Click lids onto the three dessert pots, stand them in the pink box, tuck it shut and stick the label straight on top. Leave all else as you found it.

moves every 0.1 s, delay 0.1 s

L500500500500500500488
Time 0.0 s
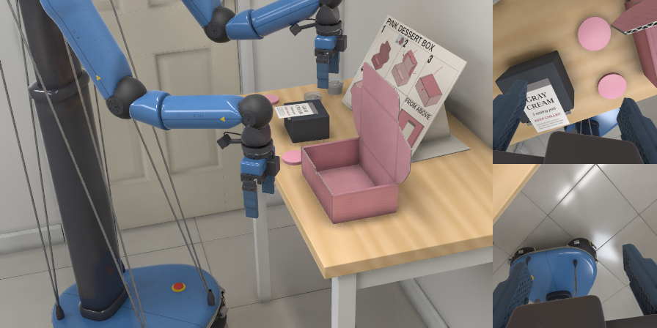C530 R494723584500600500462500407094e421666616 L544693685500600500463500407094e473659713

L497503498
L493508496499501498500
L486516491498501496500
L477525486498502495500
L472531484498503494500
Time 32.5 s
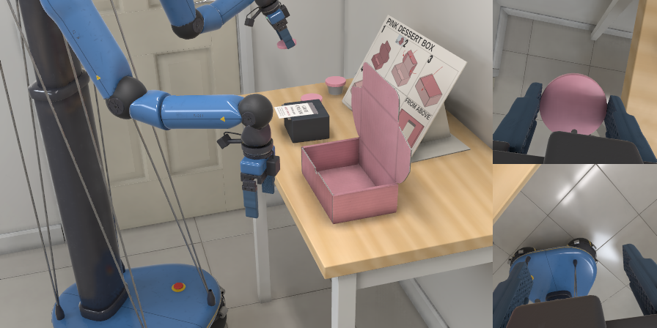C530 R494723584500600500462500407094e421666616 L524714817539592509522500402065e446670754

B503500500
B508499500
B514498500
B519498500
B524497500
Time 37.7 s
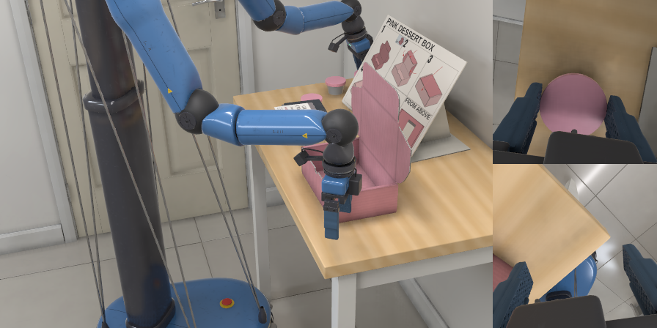C530 R536723561500600500462500407094e462666593 L586733786525597506522500403065e507661737

L499514500
hold
hold
L499507499
L499501499
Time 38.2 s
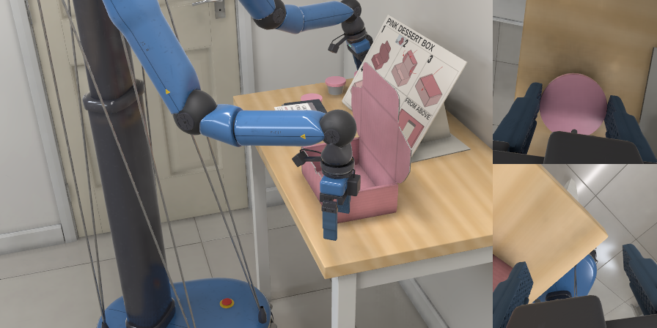C530 R535723560500600500462500407094e462666593 L586733786526596506522500403065e508660737

L499494500
L499489500
L499489500
hold
hold
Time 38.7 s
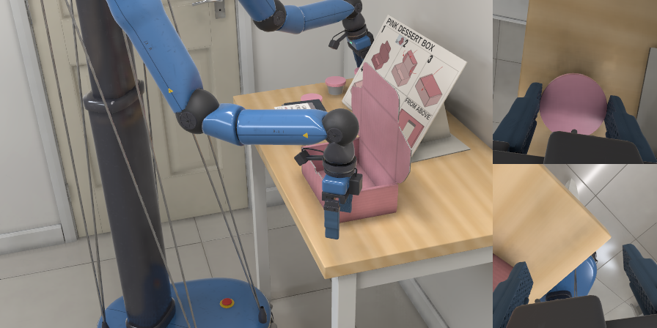C530 R536723561500600500462500407094e462666593 L586731786525597506522500403065e507661737

hold
hold
hold
hold
hold
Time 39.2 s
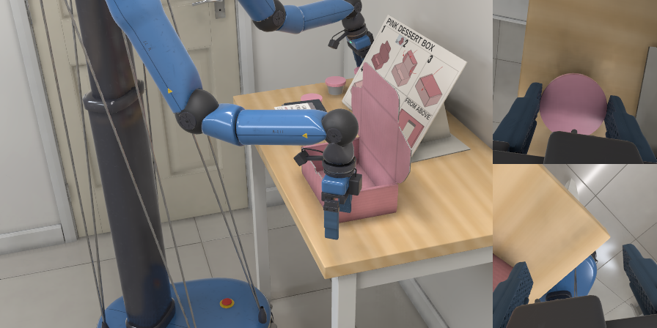C530 R536723561500600500462500407094e462666593 L586730786525597506522500403065e506661736

hold
L496493497501499499500
L491486494502498497500
L483477489504497494500
L475470484506496492500
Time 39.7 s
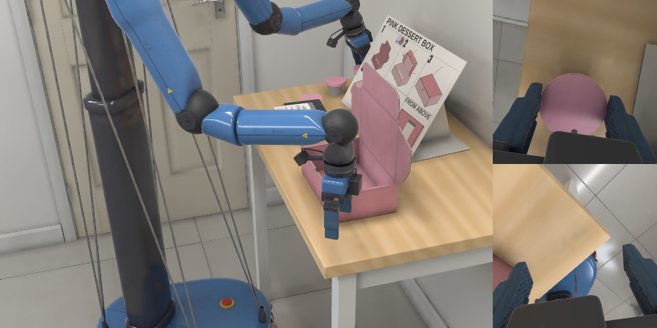C530 R536723561500600500462500407094e462666593 L584727784527596508524501403065e503664734

L469469478506495492500
L467473473505494492500
L469480467504494494500
L473486461503495496500
L478491456501497497500
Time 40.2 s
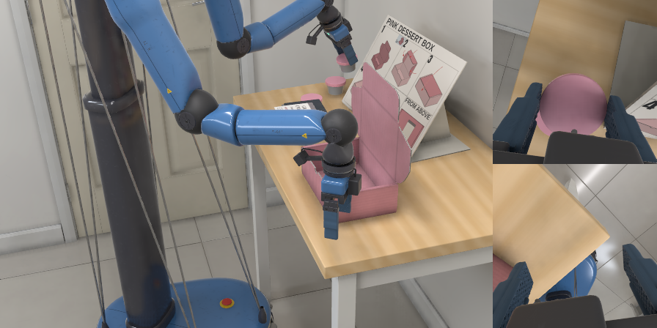C530 R535722560500600500462500407094e462666593 L568712771539590520534507406065e479674716

L483495452499499499500
L486497449497500501500
L487498448496501502500
L487499448496503503500
L488500448495503503500
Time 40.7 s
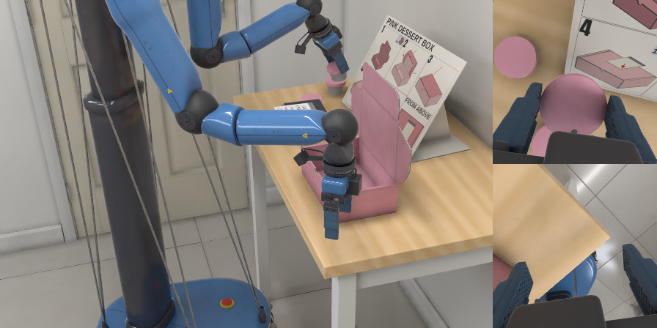C530 R535723560500600500462500407094e462666593 L558709745540590520536505407065e462675707

L490499447495503503500
L490499447495503503500
L490499447494504503500
L491499446494504503500
L491500446496504503500
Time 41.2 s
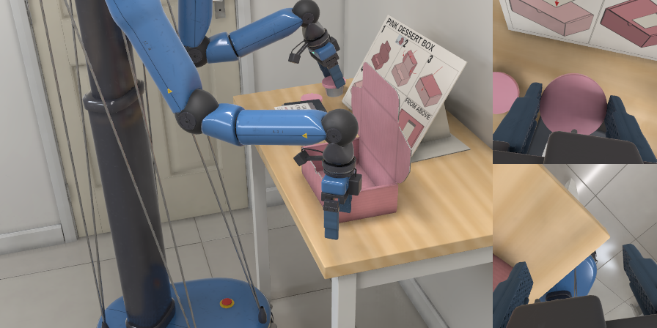C530 R535723561500600500462500407094e462666593 L552708716536593510531499405065e454674708

L492499447497504502500
L492499447497505502500
L492500446498505502500
L494500447498504502500
L497500447498503502500
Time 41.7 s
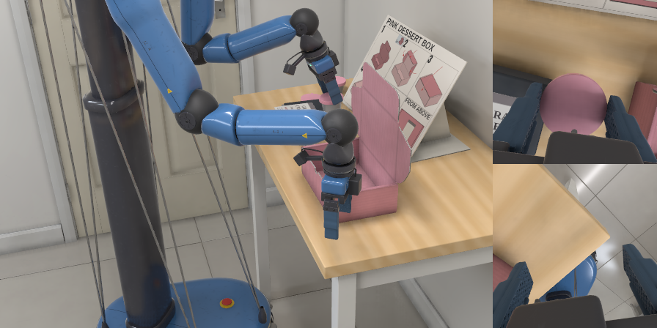C530 R535723561500600500462500407094e462666593 L547708686532595503524495403065e457674713

L500500447499502502500
L503499446500501502500
L508500447500501502500
L513501449500500503500
L518503453501499503500
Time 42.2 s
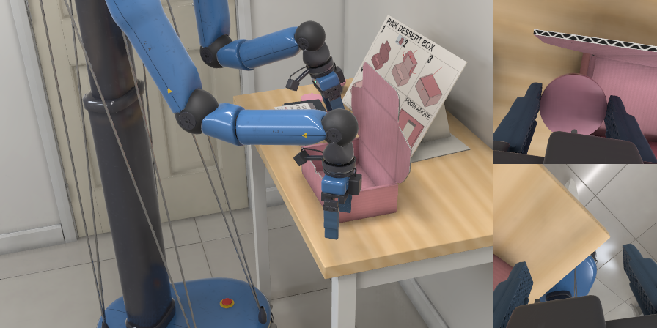C530 R535723561500600500462500407094e462666593 L548708657530595502521496402065e472675705

L520504458502499503500
L516503469502499502500
L511502481501500501500
L505501492
hold
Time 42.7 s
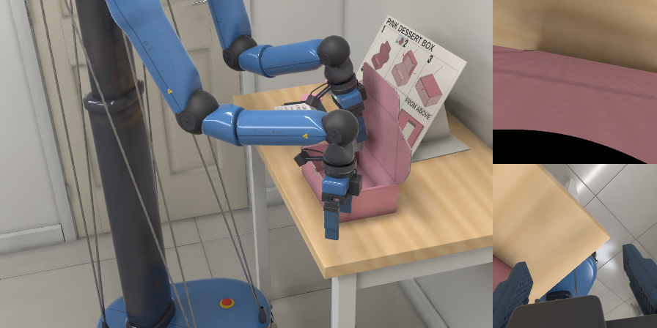C530 R536723560500600500462500407094e462666593 L557710638525597506523500403065e487671689

hold
L500499500
hold
L500501499
L500508500
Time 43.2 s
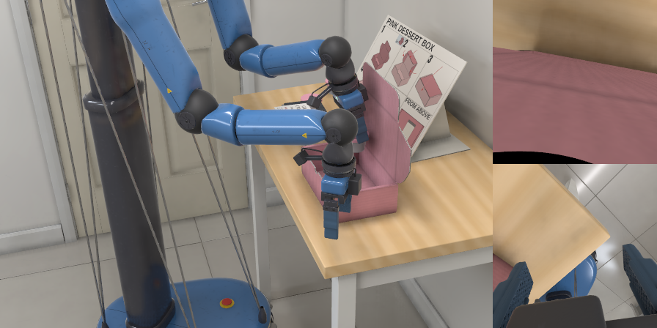C530 R535723561500600500462500407094e462666593 L557710637525597505522500403065e487671689

L500516500
L499528500
L499537500
L500536501
L500530500
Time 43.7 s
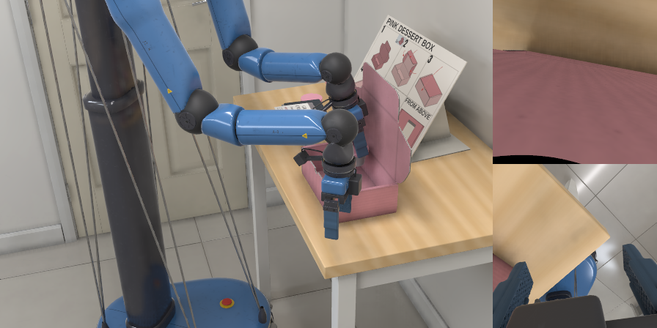C530 R535723561500600500462500407094e462666593 L557722637525597506522500403065e486671690

L499522500
L499515500500500500510
hold
L500501500
hold
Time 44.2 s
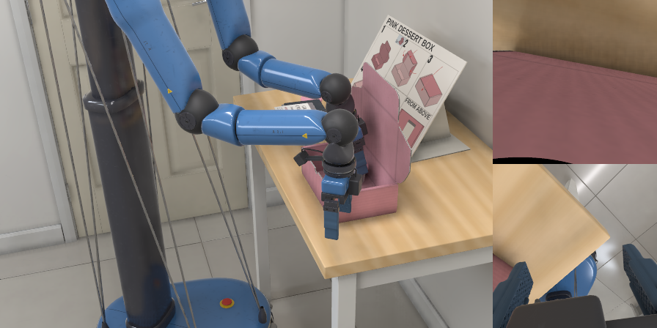C530 R535723560500600500462500407094e462666593 L557733637525597506522500403065e486671690

hold
hold
hold
hold
L499491500
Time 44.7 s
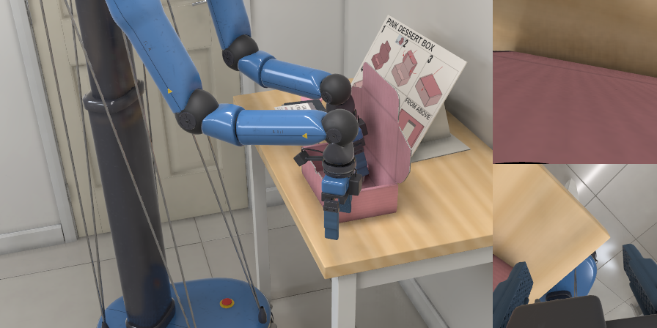C530 R535723560500600500462500407094e462666593 L557733637525597506522500403075e486671690

L498480501500500500506
L497467502
L496459507500501499500
L493469524500502498500
L490485542499503497500
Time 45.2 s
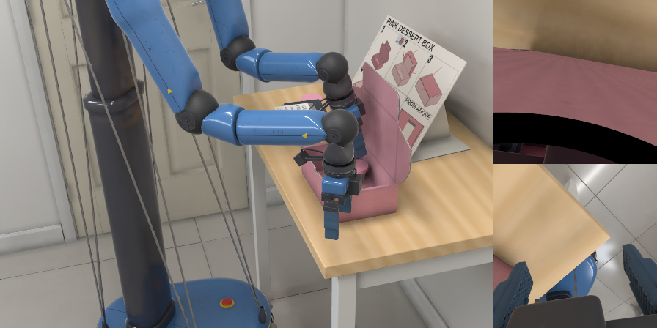C530 R535723560500600500462500407094e462666593 L556718640526596505521499402081e484672692

L489496552499503498500
L489502554499502499500
L491504554500502500500
L493504553
L495503553502500501500
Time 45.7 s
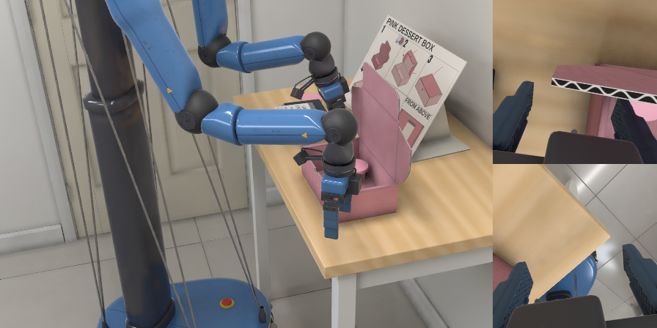C530 R535722561500600500462500407094e462666593 L550717668528596502516497401081e468675708

L496503554503500501500
L497502554503499501500
L499501555502499502500
L501501555
L502501555501499501500
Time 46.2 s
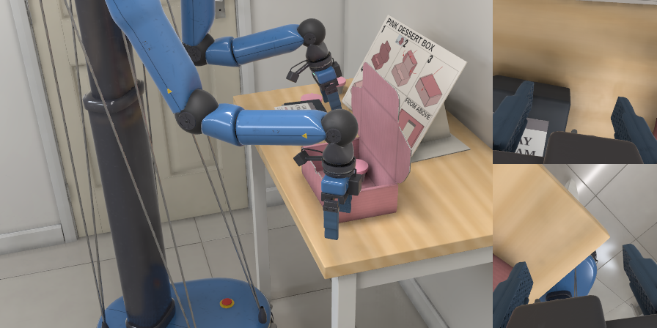C530 R535723560500600500462500407094e462666593 L549718698526597504516500401081e457675711

L503501554501498501500
L504501554
L505502554501498500500
L504502555
L504502555501498500500
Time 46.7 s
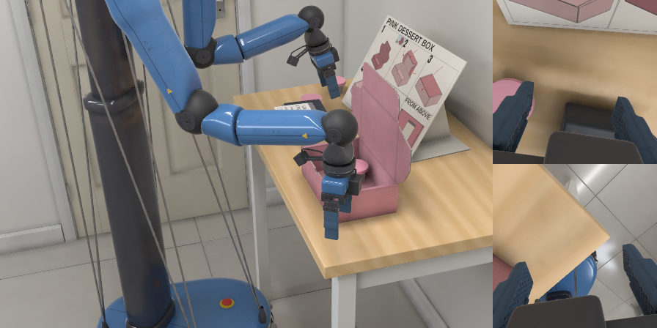C530 R535723560500600500462500407094e462666593 L550719728525597505519500402081e458675707

L504503555
L505502555
L504502555501499500500
L504502553501498500500
L503501550
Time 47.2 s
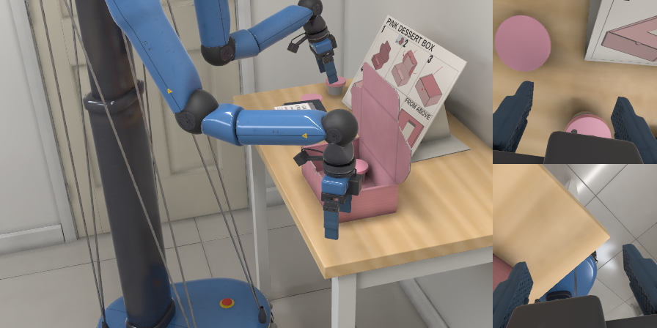C530 R535723561500600500462500407094e462666593 L552720758525597505521500402081e470675711

L503500539
L502500525500499500500
L501500512
hold
hold
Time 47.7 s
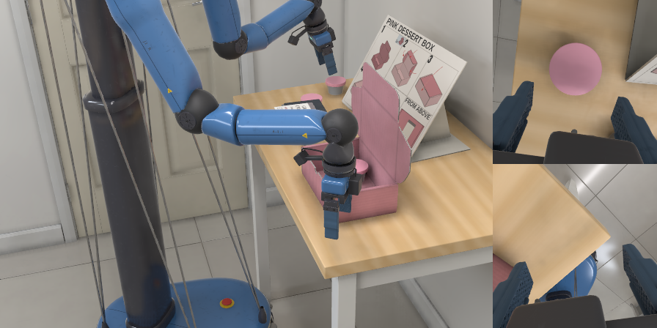C530 R535723561500600500462500407094e462666593 L553721773525597505522500403081e478674718

hold
L503504501
L506509502
L511515503500500499500
L515520504
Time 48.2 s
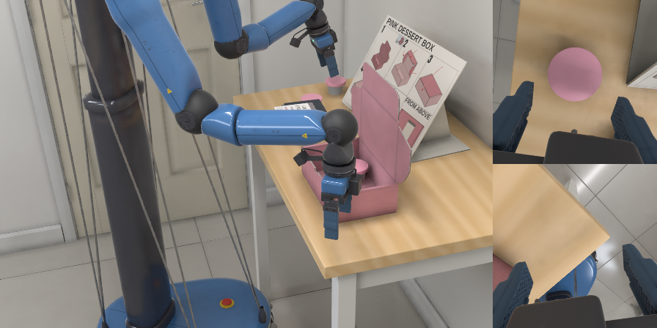C530 R535723561500600500462500407094e462666593 L555724773525597506522500403081e479674719

L513520504
L509518502
L505514501
L502510500
L501505500
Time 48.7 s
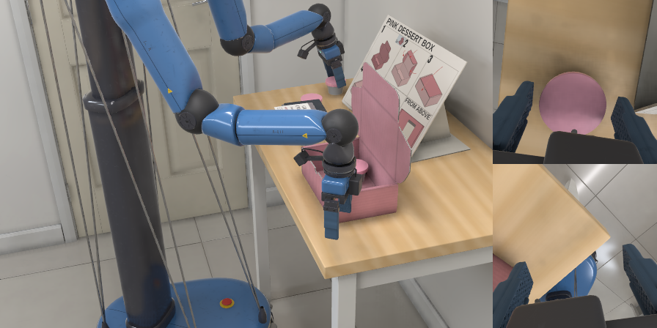C530 R536723561500600500462500407094e462666593 L561734775526597506522500403081e483673722

hold
hold
L500500500500501500460
L500500500500501500460
L499499500500500500460
hold
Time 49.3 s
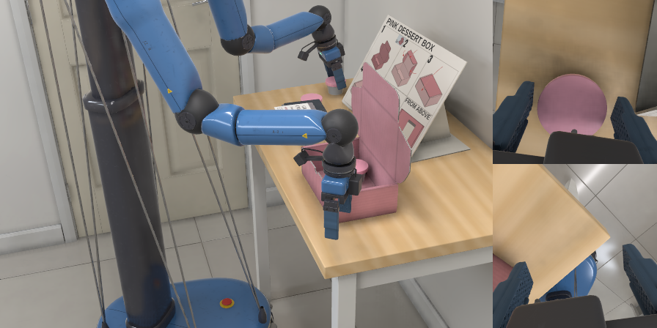C530 R535723561500600500462500407094e462666593 L561735775526596506521500402073e484673722

L500500500500500500460
L500500500500500500490
L500500500500500500490
L500500500500500500490
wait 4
L500491500
L499482497
L495472486499500501500
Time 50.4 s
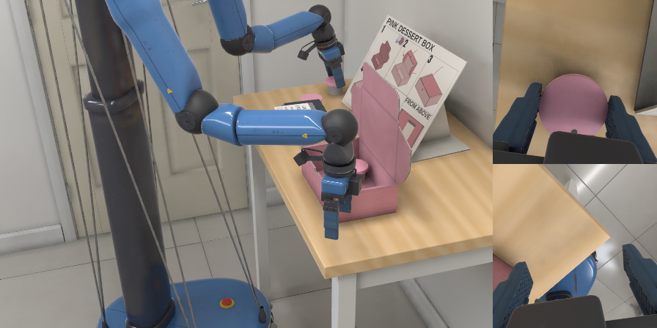C530 R535723561500600500462500407094e462666593 L561733775526596506522500402066e484673722

L491466473498500502500
L488469462
L485475455498501501500
L484479452497501501500
L484482450497501501500
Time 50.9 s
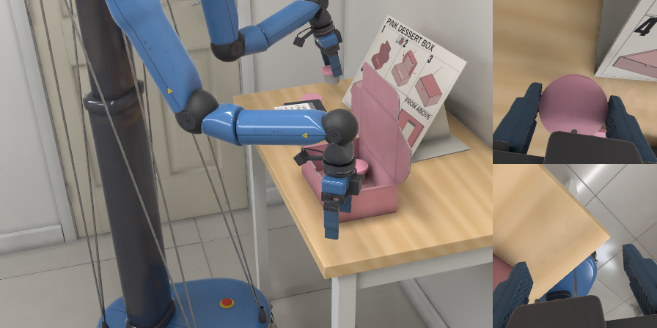C530 R535723561500600500462500407094e462666593 L556717759524597504521499402066e476675714

L485485449497501500500
L486487449497502499500
L488488448497503499500
L490490446497503499500
L492493445498503498500
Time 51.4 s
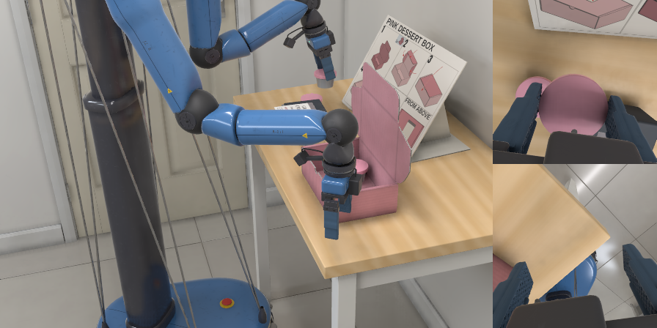C530 R535723561500600500462500407094e462666593 L548709731524597499518494402066e461675707

L494495445498503498500
L496496445498503498500
L498498445498503497500
L499499445499503497500
L500499445499503497500
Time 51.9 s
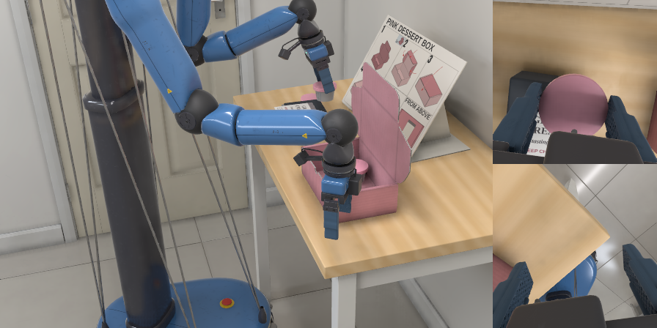C530 R535723560500600500462500407094e462666593 L545706701528596496513492401066e452674710

L501498444498504498500
L502498444498504499500
L503498444499503500500
L504499445500503501500
L506500445501503502500
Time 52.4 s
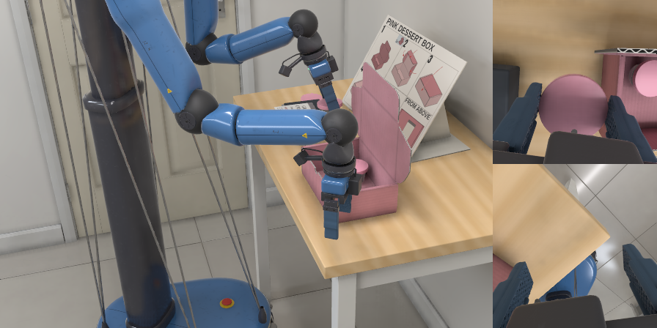C530 R535723561500600500462500407094e462666593 L545706671531595494507491401066e461675712

L508502445502501502500
L511503446502500501500
L512504448503500501500
L514505449503500501500
L517506449502499501500
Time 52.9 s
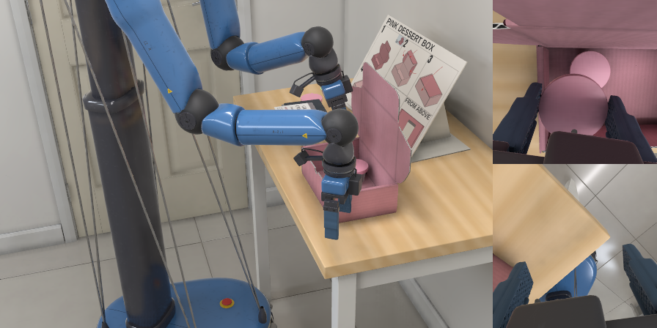C530 R535723560500600500462500407094e462666593 L550707641528596498506496400066e479674697

L520506452502499501500
L522505456
L518503467500500500500
L512501480500500500500
L506500491
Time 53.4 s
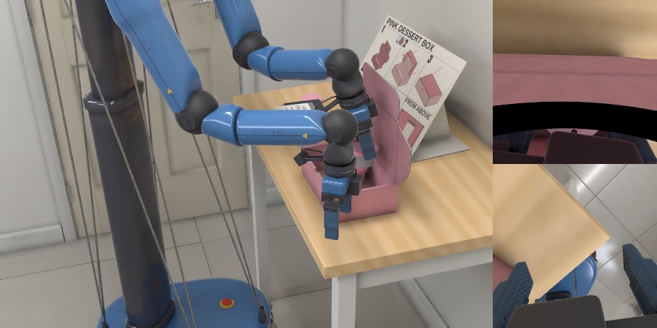C530 R536723560500600500462500407094e462666593 L560711617526596502507500400066e494665677

hold
hold
hold
L500500500
L500501499
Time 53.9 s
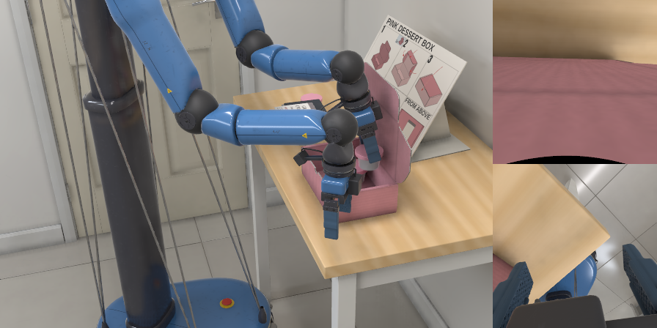C530 R535722561500600500462500407094e462666593 L562711615526596502507500400066e496664675

L500508500
L500516500
L500528501
L499537501499500501500
L499536500
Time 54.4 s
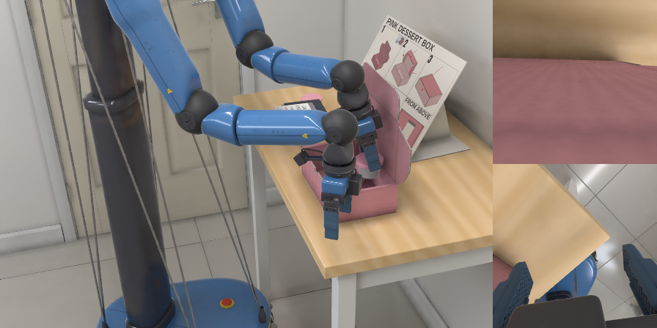C530 R535723560500600500462500407094e462666593 L562718615526596502507500400066e496664675

L500530500
L500522500
L500514500500500500510
L499506500500500500509
L499501501
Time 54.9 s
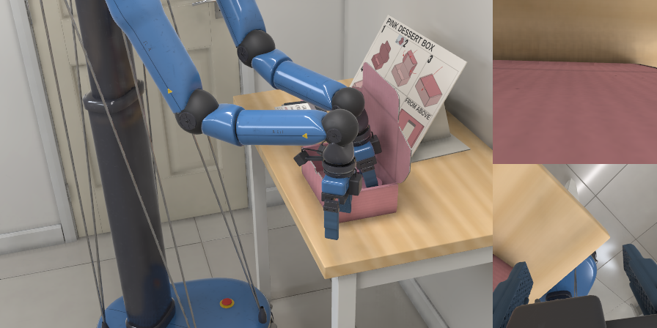C530 R536723560500600500462500407094e462666593 L562734615525597502507500400066e496663674

hold
hold
hold
hold
hold
L500491500
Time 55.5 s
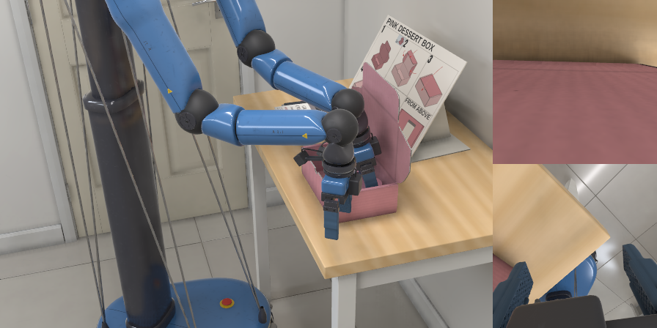C530 R535723560500600500462500407094e462666593 L562734615525597502507500400075e496663674

L499481500
L497468502501500499500
L495458507502500498500
L491459520504500496500
L486467534508501494500
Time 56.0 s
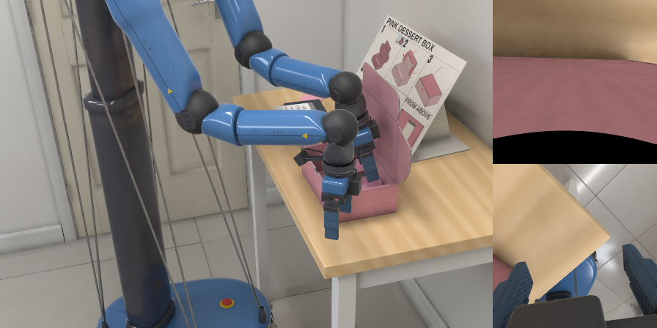C530 R535723560500600500462500407094e462666593 L561721616527596503507501400075e494665676

L484473543509503493500
L484477547509503492500
L484481549509502492500
L484483550508502493500
L485485550508501494500
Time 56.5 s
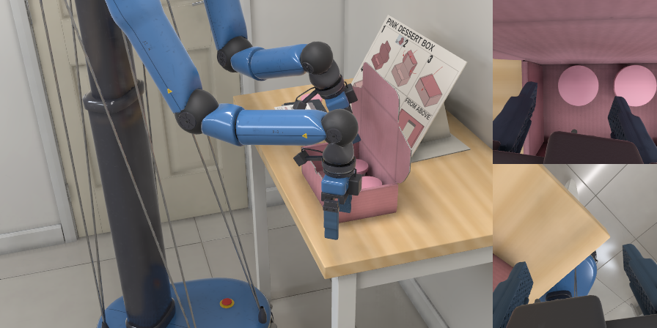C530 R535723561500600500462500407094e462666593 L553706639540590515504514401075e481672691

L486487551508499494500
L489489553507498494500
L493491554506498495500
L499494554505498498500
L506499553503497500500
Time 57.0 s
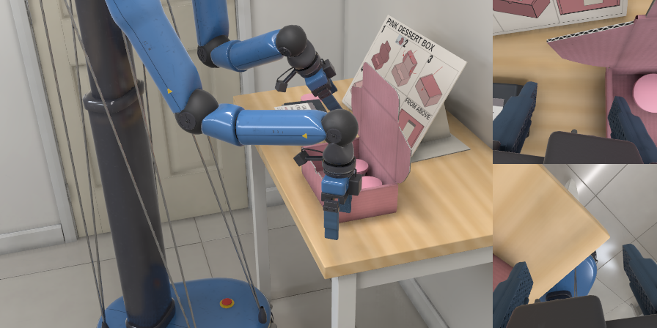C530 R535723560500600500462500407094e462666593 L546699667549583525507526404075e467675709

L514504550501496502500
L520507547499495503500
L526510543496494504500
L531512539494493505500
L534511537491494505500
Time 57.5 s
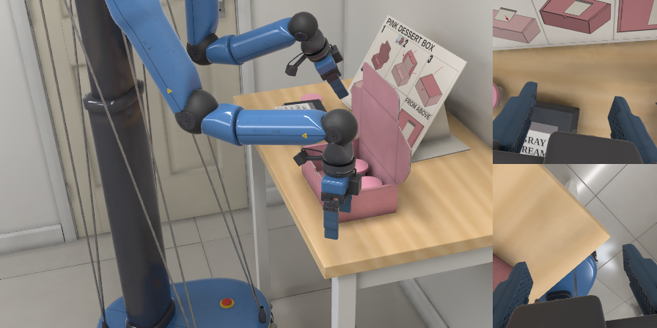C530 R535723561500600500462500407094e462666593 L554701694543586528513525404075e461675712

L535511536489495506500
L534510534487496508500
L531509532486497508500
L524506525489497506500
L515503515493498504500
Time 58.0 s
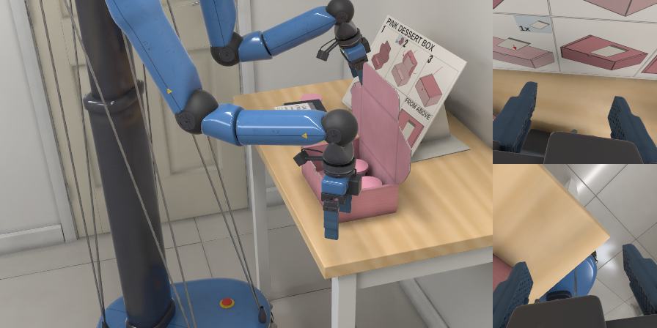C530 R535723560500600500462500407094e462666593 L573708713529595511519505402075e479674708

L507501507
hold
hold
hold
B500499500
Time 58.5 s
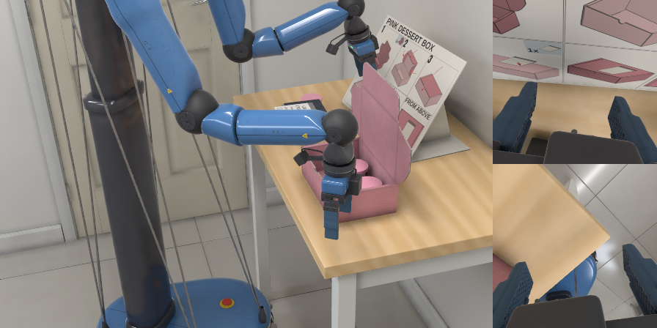C530 R535723561500600500462500407094e462666593 L577709718525597505521500402075e485673710

B500495504
B500487510
B499477517
B499467524
B499460530
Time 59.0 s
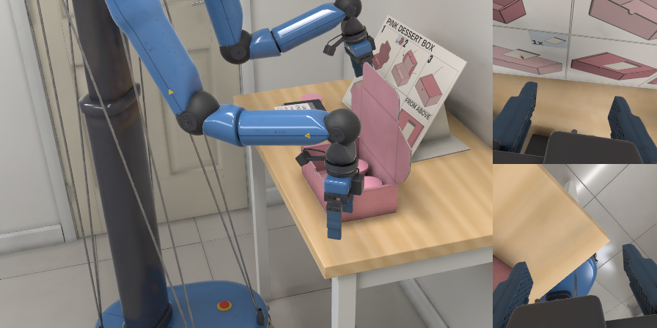C530 R537722560500600499465499406094e462666589 L574709718525597506524500403075e482673706

B499454535
B498449538
B498446540
B499445542
B499445542
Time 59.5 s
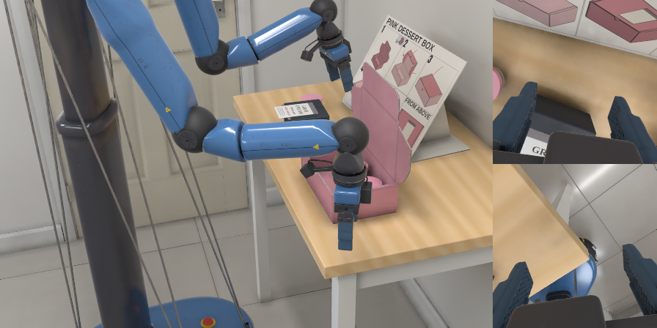C530 R540723550500600500478500402094e463666570 L555709712524597510537500407075e466673689

B499448540
B499452537
B499457532
B499463527
B499472522
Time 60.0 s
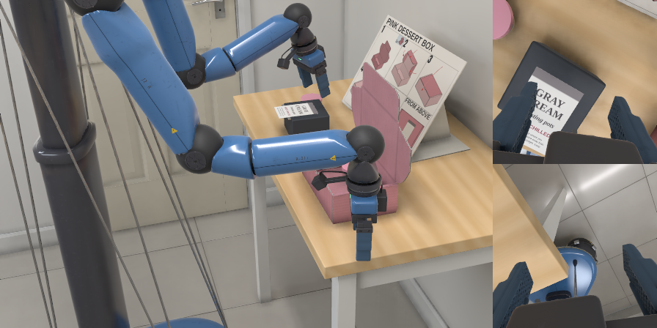C530 R546723541500600500493500400094e466666550 L537708703522597513550500414075e452673668

B499481515
B499491507
hold
hold
hold
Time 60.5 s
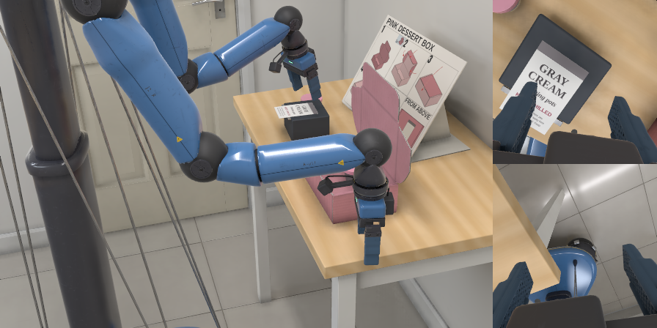C530 R548723539500600500497500400094e468666544 L531708700522597514554500416075e448673661

hold
hold
hold
hold
hold
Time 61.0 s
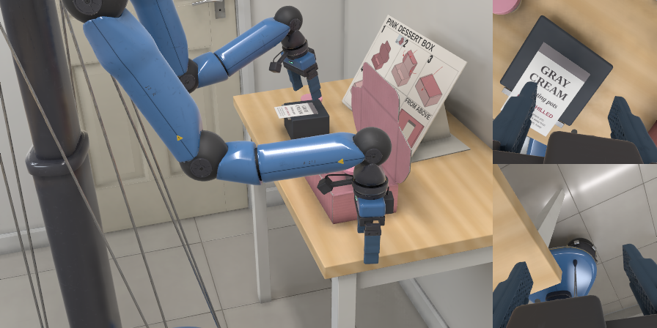C530 R548723539500600500497500400094e468666544 L531708701522597514554500416075e448673661

hold
L500502509500500500507
L500504518
L501507530
L502509542
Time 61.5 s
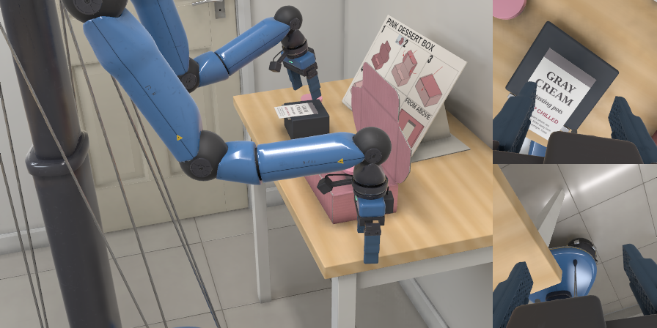C530 R548723539500600500497500400094e468666544 L531710705521597514554500416082e449673662

L501511549
L501513551
L501515549
L501515545
L500513533
